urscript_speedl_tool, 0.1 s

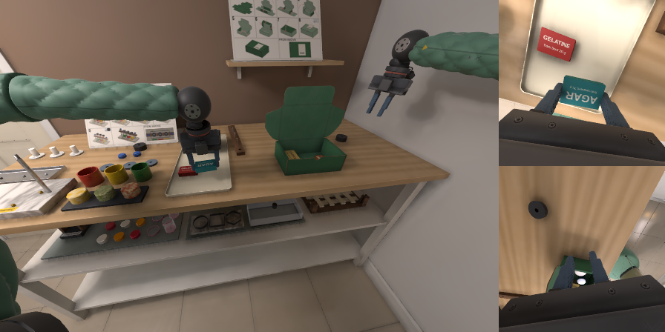R 493 195 658, -12 99 -1, 57 6 -82, 29. L -151 320 472, -3 99 13, 96 0 26, 69. Base. Camera 1238, 0 57 82, 100 0 0

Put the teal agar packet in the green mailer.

speedl(in_tool([0.000, 0.000, 0.000, 0.00, 0.00, 0.00]), a=5) # right
rq_move(188) # right
speedl(in_tool([0.020, 0.124, -0.075, 0.00, 0.00, 0.00]), a=5) # left
rq_move(101) # left
set_base([0.000, 0.000, 0.00])
